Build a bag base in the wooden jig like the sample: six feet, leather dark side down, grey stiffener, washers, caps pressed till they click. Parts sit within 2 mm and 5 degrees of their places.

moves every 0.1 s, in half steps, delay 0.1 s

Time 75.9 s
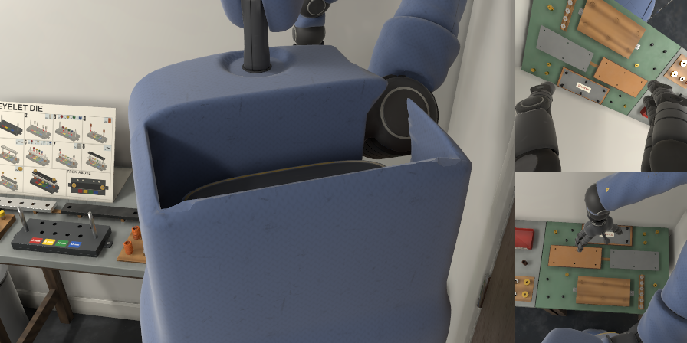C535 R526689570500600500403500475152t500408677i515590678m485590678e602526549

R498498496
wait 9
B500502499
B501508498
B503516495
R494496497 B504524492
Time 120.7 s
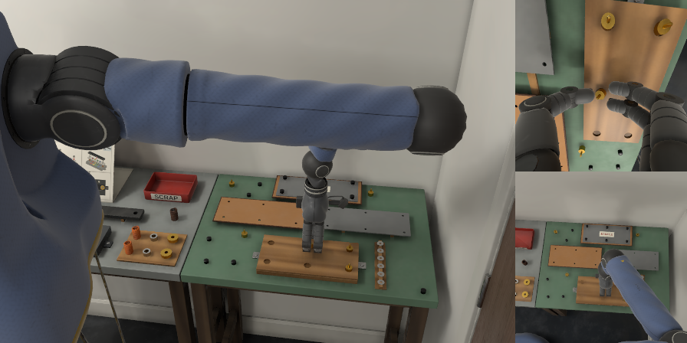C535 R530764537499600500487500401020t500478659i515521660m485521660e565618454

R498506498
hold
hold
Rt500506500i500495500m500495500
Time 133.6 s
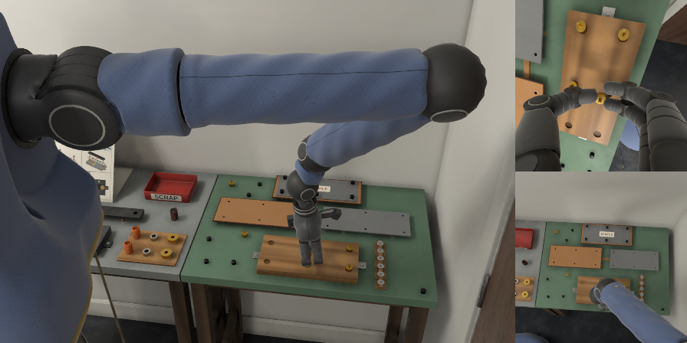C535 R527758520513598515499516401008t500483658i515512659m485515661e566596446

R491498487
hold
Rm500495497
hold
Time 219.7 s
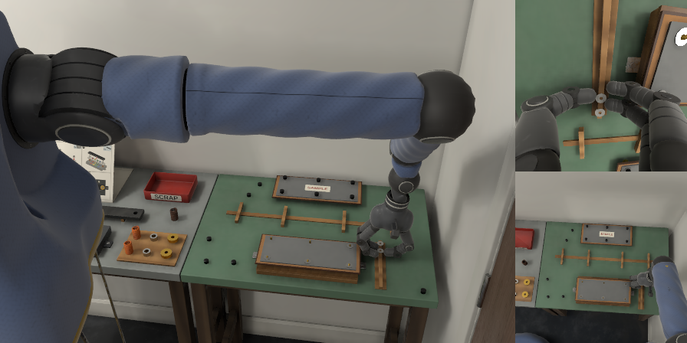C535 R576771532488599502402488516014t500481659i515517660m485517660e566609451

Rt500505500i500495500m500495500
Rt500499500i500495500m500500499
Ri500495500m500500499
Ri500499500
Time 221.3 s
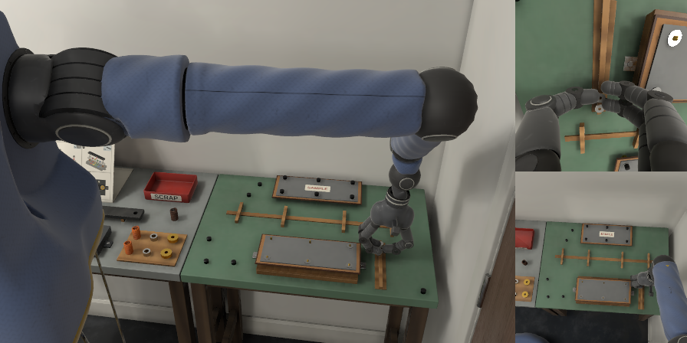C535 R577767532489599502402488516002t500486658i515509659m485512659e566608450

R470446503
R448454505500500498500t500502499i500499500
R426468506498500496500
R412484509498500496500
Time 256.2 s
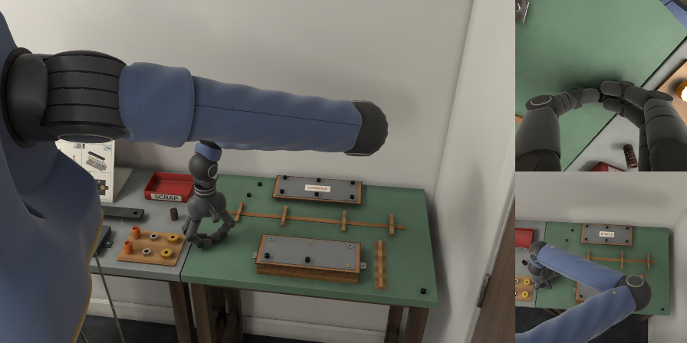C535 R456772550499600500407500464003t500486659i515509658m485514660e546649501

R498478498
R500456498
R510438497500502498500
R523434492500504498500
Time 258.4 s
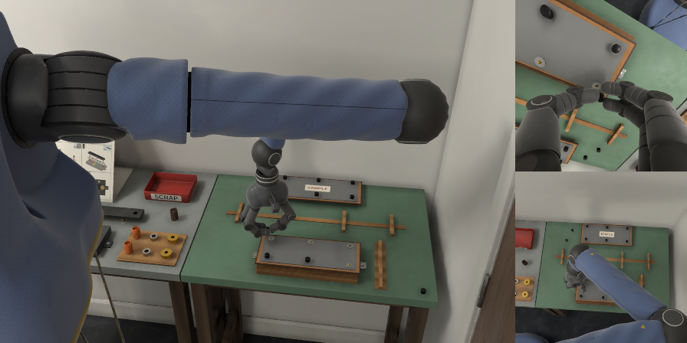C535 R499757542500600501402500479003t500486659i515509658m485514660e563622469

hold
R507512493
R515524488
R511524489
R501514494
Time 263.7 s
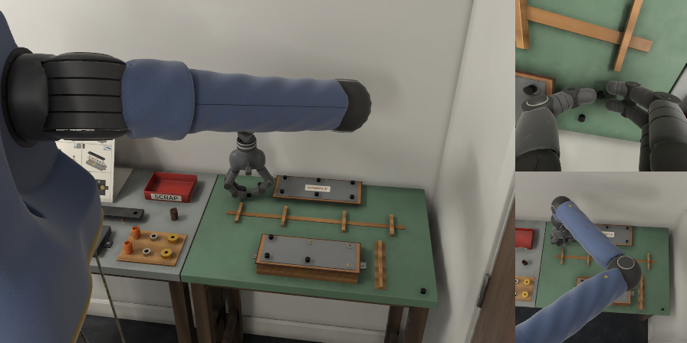C535 R484771602500600500400500499014t500481658i515517660m485518660e539645518

hold
hold
Rt500504500i500496500m500496500
Rt500505500i500495500m500495500
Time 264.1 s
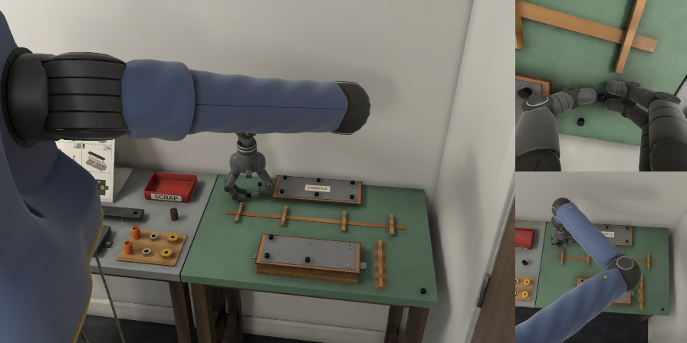C535 R484772602500600500400500498014t500481658i515517660m485518660e539645517

Rt500505500i500495500m500495500
Rt500504500i500495500m500495500
Rt500498500i500495500m500500499
Ri500495500m500500499
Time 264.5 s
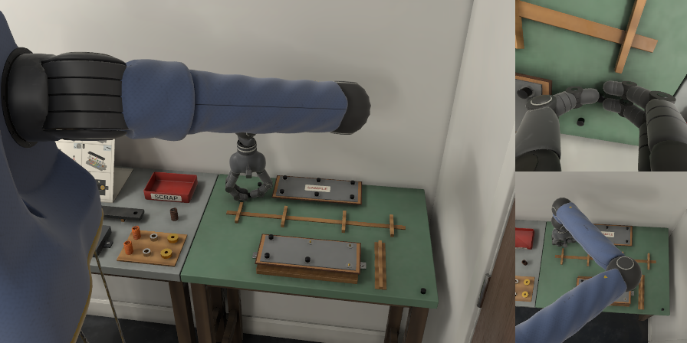C535 R484772602500600500400500498005t500485659i515512660m485514661e539645517

Rt500501499i500500499m500498499
Rt500504499i500500499m500496499
Rt500504499
hold
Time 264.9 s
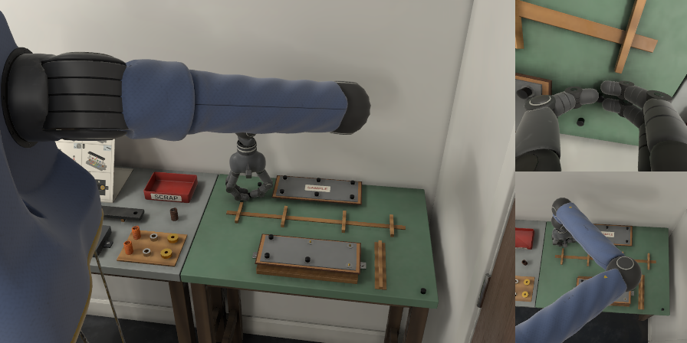C535 R484772602500600500400500498004t500485659i515509659m485513660e539645517

hold
R498478498t500503498m500496498
R498456496
R505438489500502500500
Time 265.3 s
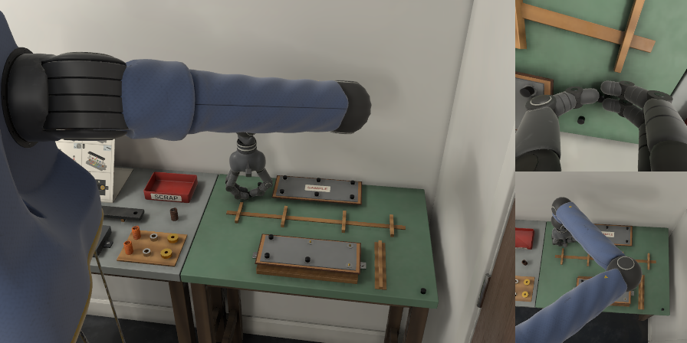C535 R484768602500600501400500499003t500485659i515509659m485513660e540644517

R514434476500504500500
R529444455500506500500
R541462433498510500500
R550482422498512500500e543468431
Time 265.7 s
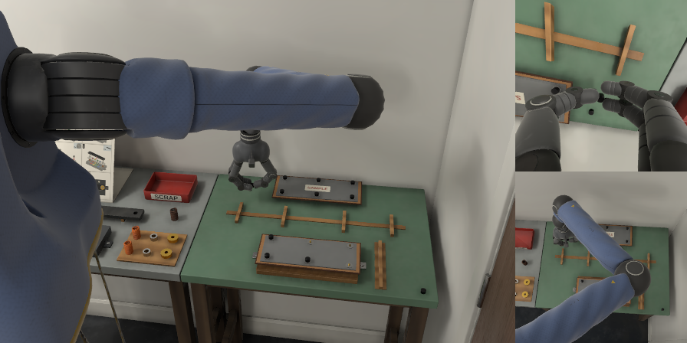C535 R489758595500600501400500502003t500485659i515509659m485513660e545639511

R552494418500512500500
R554496416500512500500
R555498414498512500500
R555498414498512500500
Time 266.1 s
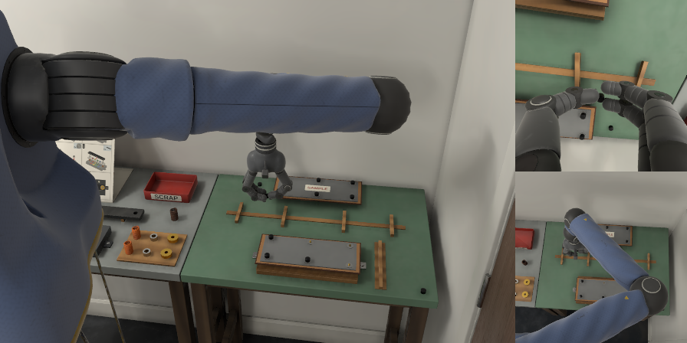C535 R500757578500600501401500511003t500485659i515509659m485513660e554632495

R553496414500514500500
R553496414500514502500
R556496416500512502500
R556498416500512500500
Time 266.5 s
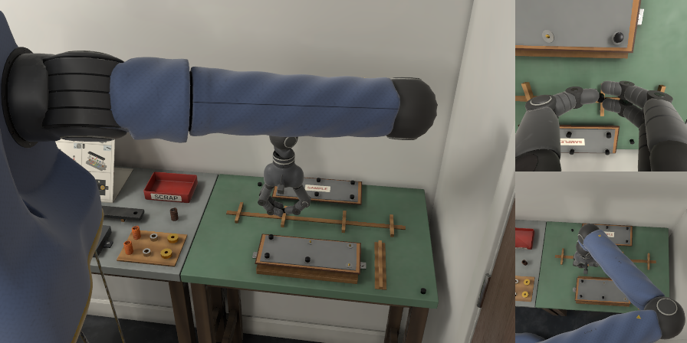C535 R514757558500600501402500522003t500485659i515509659m485513660e562622473

R554498416500512500500
R547496427500510500500
R538496440498508500500
R524498459498506500500
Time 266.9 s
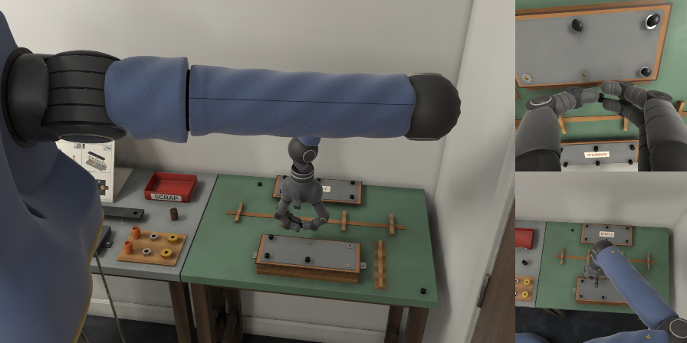C535 R524756543500600500404500529003t500485659i515509659m485513660e565614459

R515498474500504500500
R507496487
R499496494
hold
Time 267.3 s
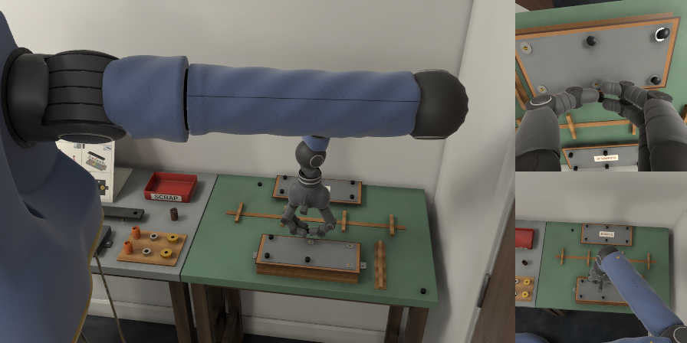C535 R526757539500600500405500531003t500485659i515509659m485513660e566612456

hold
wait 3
R501498492
R503500486
R504510483
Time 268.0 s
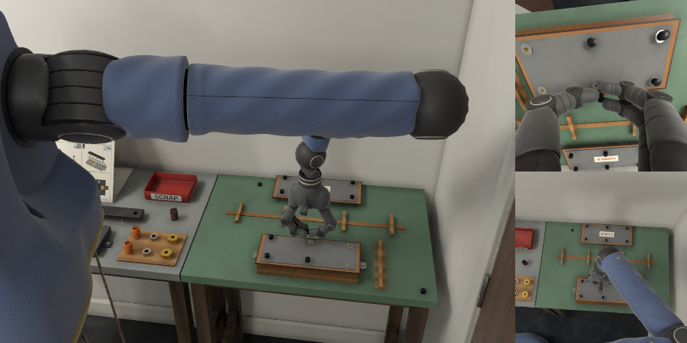C535 R526757538500600500405500531003t500485659i515509659m485513660e566611456

R502520484
R501520490
R500514496
R498508500
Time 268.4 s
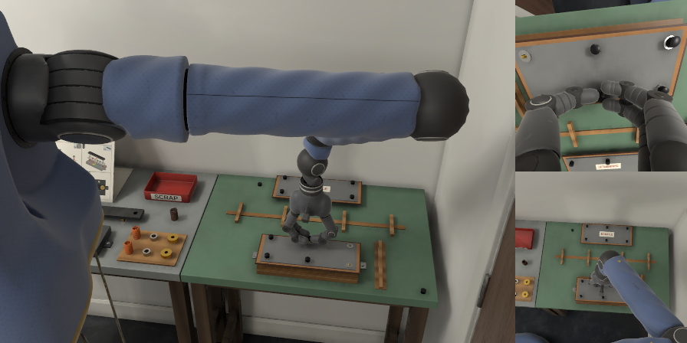C535 R527761536500600500405500531003t500485659i515509659m485513660e566612456

R498504498
R498500498
R498498498
hold
hold
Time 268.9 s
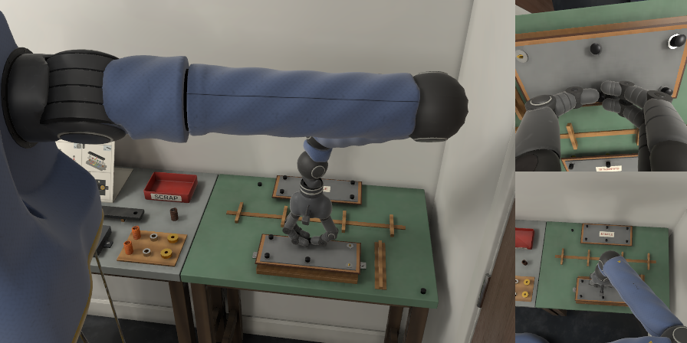C535 R527762536500600500405500531003t500485659i515509659m485513660e566612456

Rt500502499m500498499
Rt500500501m500499500
Rt500498500i500502500m500502500
Rt500497500i500503500m500503500
Rt500495500i500505500m500505500
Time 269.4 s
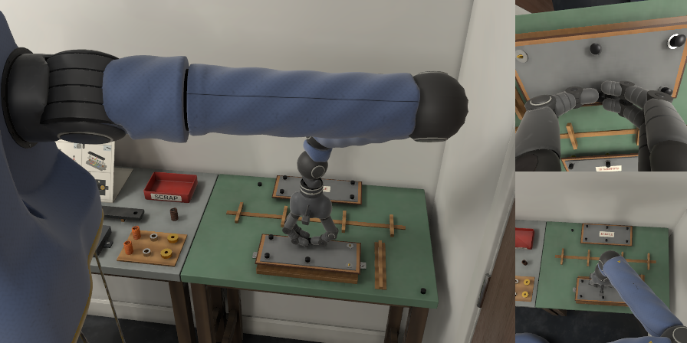C535 R527762536500600500405500531005t500484659i515510659m485514661e566612456

Rt500497500i500507500m500503500
hold
Ri500504501
R498492498
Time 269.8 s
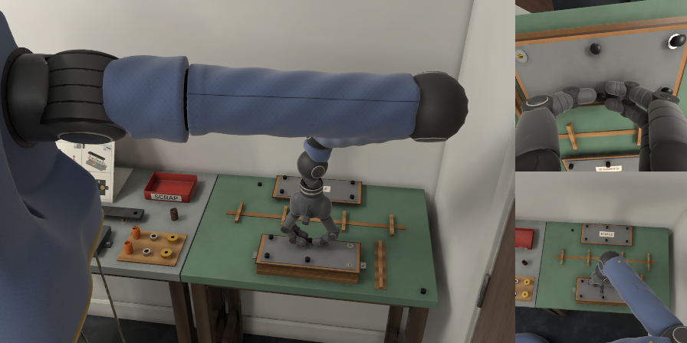C535 R527762536500600500405500531014t500481659i515516659m485517661e566612456

R498484498
R494480505t500501500
R492482515500496498500
R483488534500490498500
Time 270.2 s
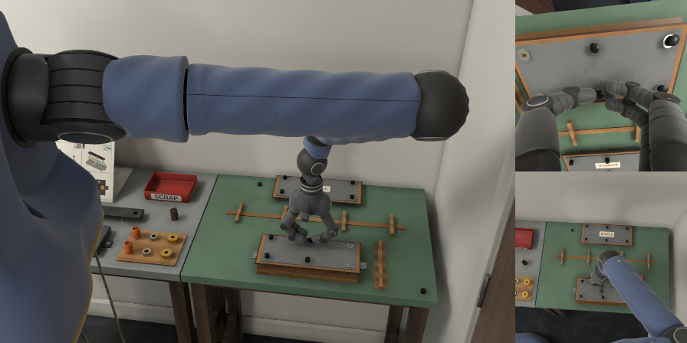C535 R527760537500600500405500530014t500481659i515517660m485517661e566612455

R472494559500482496500
R464496578499476494500e487544572
R459496589499472494500
R457496593499472494500
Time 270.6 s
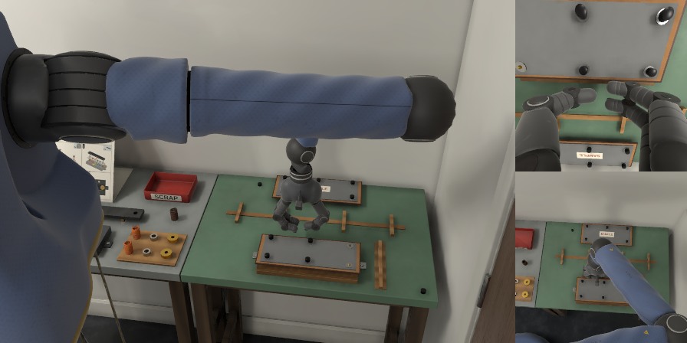C535 R521759550503600501401503517014t500481659i515517660m485517661e564618465

R455498589499472492500
R457496591501472492500
R457496593501470492500
R457496593501470494500
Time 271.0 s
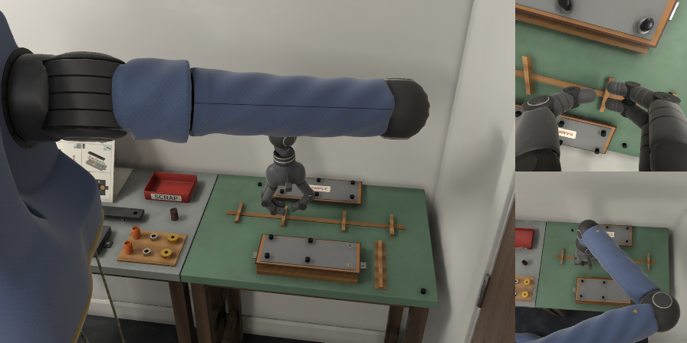C535 R512759573508600501401508493014t500481659i515517660m485517661e557630487

R457496593503472494500e464526582
R459496591503472494500
R457496591503472494500
R457496591503472494500
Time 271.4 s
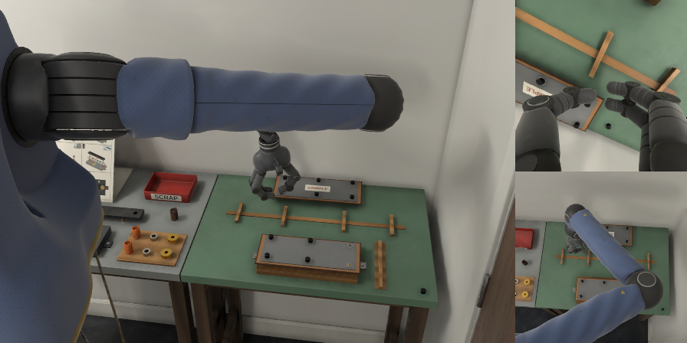C535 R505759590510599504404511474014t500481659i515517660m485517661e552634500

R457496591503472494500
R461496585505474493500
R465496572505478493500
R473496553504482496500
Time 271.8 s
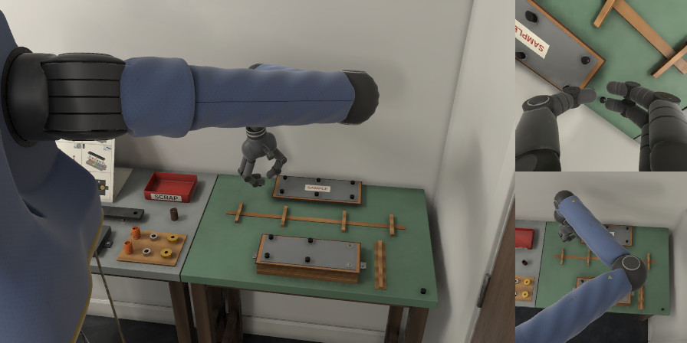C535 R496759609513599508411515456014t500481659i515517660m485517661e543638516

R483496534502488498500
R492496517502494498500
R494496505
hold
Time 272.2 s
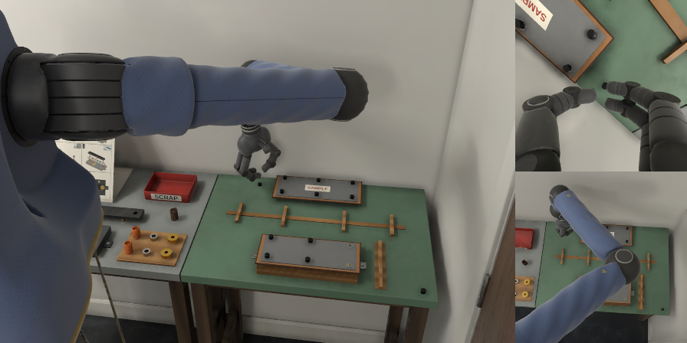C535 R494759617514598510415517450014t500481659i515517660m485517661e538640522

hold
hold
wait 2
R500510496e500502500
R499526494502500502500e500506498
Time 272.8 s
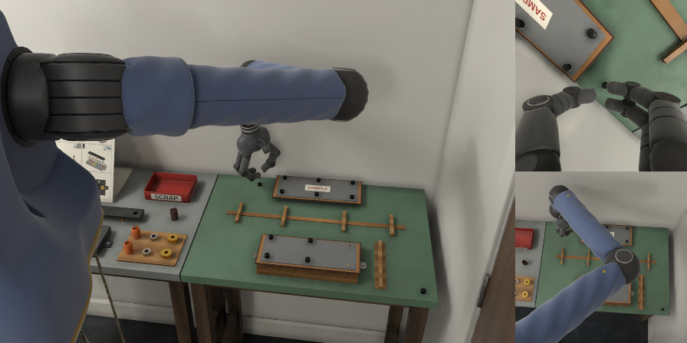C535 R493759616514598510415518450014t500481659i515517660m485517661e538640522

R499544494
R500550496
R498544498
R498528500
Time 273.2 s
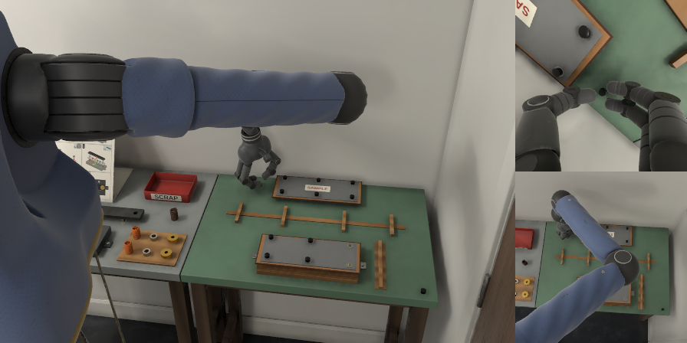C535 R494769616513598511415517450014t500481659i515517660m485517661e537643522

R498512498
hold
Rt500504500i500497501m500495500
Rt500505500i500496501
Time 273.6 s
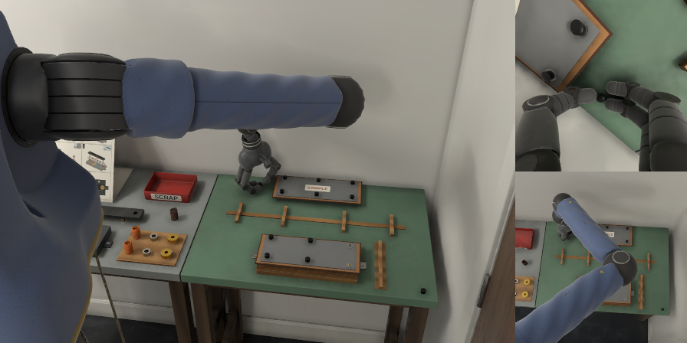C535 R494772616513598511415517450013t500481659i515517660m485517660e537644522

Rt500505500i500496501m500495500
Rt500504499i500495500m500494499
Rt500499499i500495500m500499499
Ri500495500
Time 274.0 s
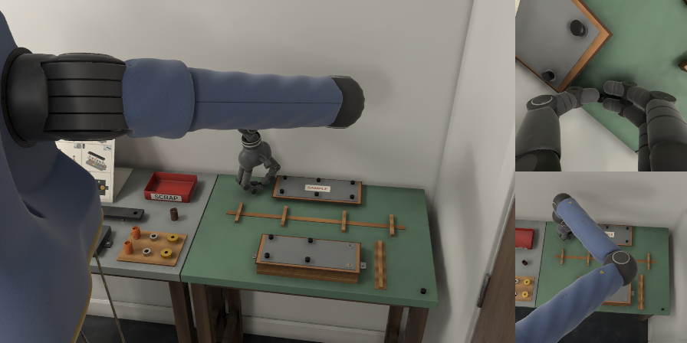C535 R494772616513598511415517450005t500485660i515512660m485513661e537644522

Rt500502499i500500499m500498499
Rt500504498i500501499m500497499
Ri500500499
Rt500504498
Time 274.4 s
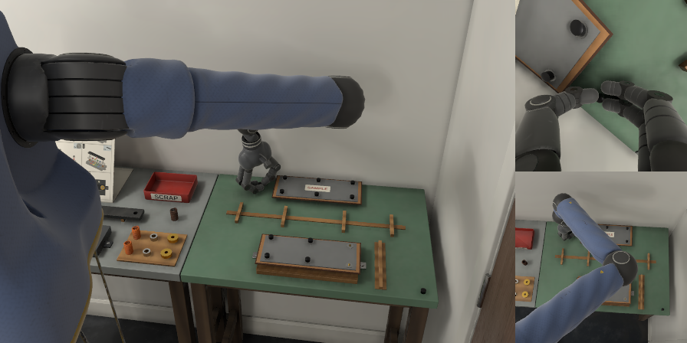C535 R494772616513598511415517450004t500485659i515509659m485513660e537644522

hold
hold
R498478498
R500456496
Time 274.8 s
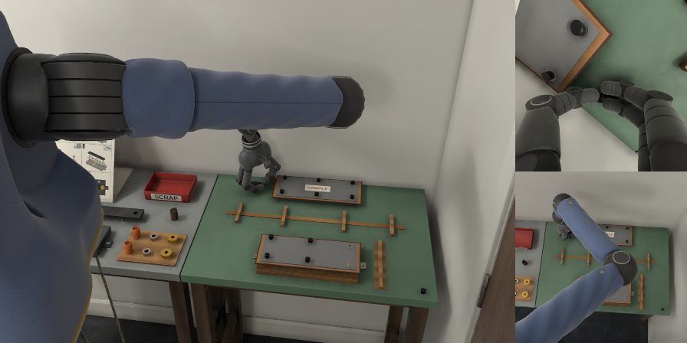C535 R494772616513598511415517450003t500485659i515509659m485513661e537644522

R505438487500502500500
R513436474498506500500
R529448455498512500500
R544464437500518500500
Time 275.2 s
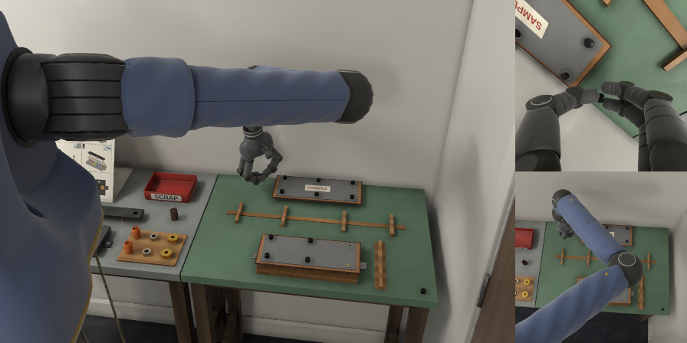C535 R496760613514598511414517453003t500485659i515509659m485513661e540640519

R554482422500522500500
R558492416498522500500
R557498414498522500500
R557498414500524500500e537474430
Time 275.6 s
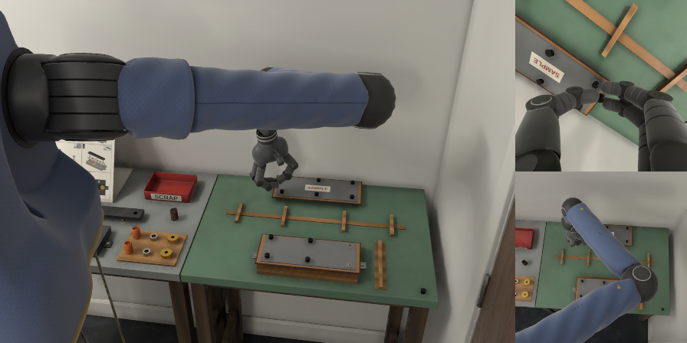C535 R508757596515598508407517466003t500485659i515509659m485513661e549635506

R559498413500524500500e535470430
R559496413498524500500
R559496413498524500500
R560496415500524500500
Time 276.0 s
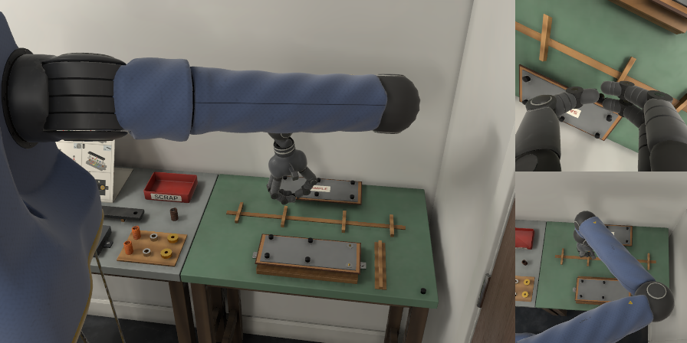C535 R522757576517598505403517485003t500485659i515509659m485513661e558627486

R559498413500524500500
R557498414500524500500
R557498414498524500500
R559496413498524500500
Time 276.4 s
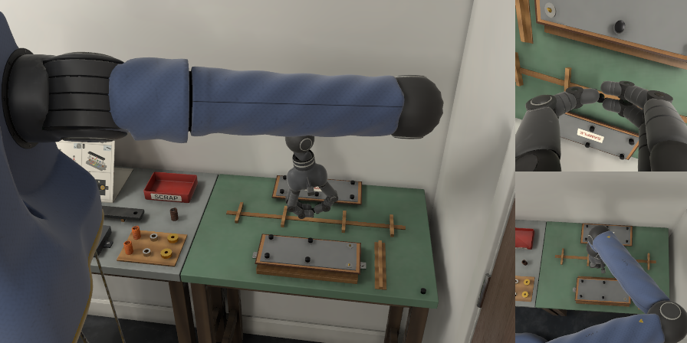C535 R534757560517598503402517501003t500485659i515509659m485513661e562622474

R559496413500524500500
R558496416500522500500m500495498
R551498426500520500500
R540496440500516500500
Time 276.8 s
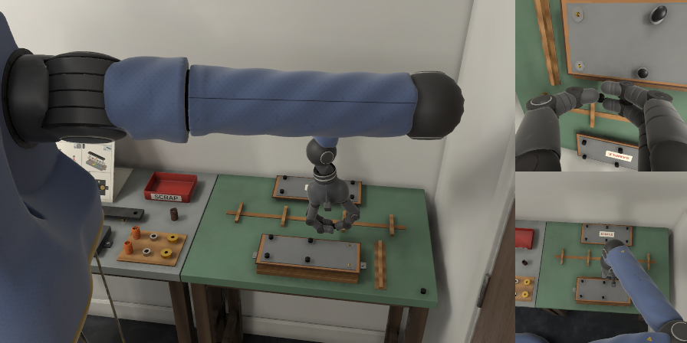C535 R546757542518598499403517517003t500485659i515509659m485513661e565614459

R528496457500512500500
R515496474500508500500
R505498487
hold
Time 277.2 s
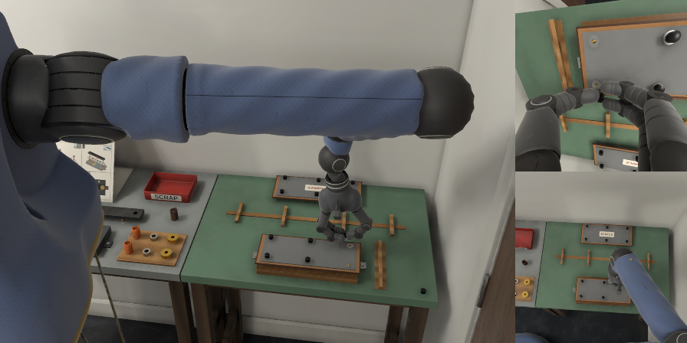C535 R552757534517598498405517525003t500485659i515509659m485513661e566609452

hold
hold
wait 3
R503496494
R507498487
